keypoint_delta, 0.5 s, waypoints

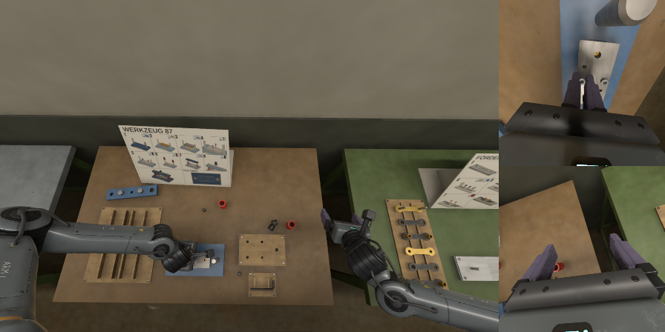R 301 714 96, 10 78 62, 99 0 -15, 94. L -219 889 -28, 0 100 0, -10 0 -99, 11. Base. Head 0 69. Camera 950, 0 93 36, 100 0 0

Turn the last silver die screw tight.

R501500500498499499499499501 L501500500490499515508499485 B500500500
